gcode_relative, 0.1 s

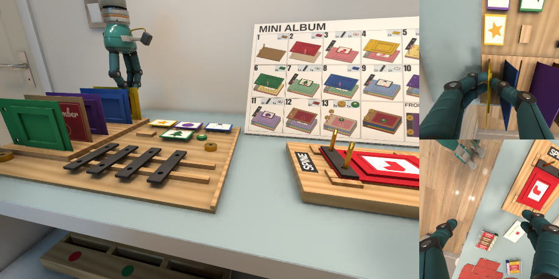R 422 -194 1030, 0 0 -100, 75 66 0, 114, tips 0 -66 145, 12 65 147, -12 65 147. L 535 501 965, 3 0 -100, -96 -28 -3, 2, tips 0 10 146, 12 -9 147, -12 -9 147. Base. Head 30 21. Camera 185 46 1019, 81 47 -36, 50 -87 0

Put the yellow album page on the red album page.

T1 G91 G1 X0.0 Y0.0 Z0.0 A0.0 B0.0 C0.0 S114.1
T2 G91 G1 X0.0 Y0.0 Z0.0 A0.0 B0.0 C0.0 S0.0
T2 M100 (thumb) 0.0 -5.5 -4.4
T2 M100 (index) 0.0 5.0 -2.4
T2 M100 (middle) 0.0 4.2 -3.4
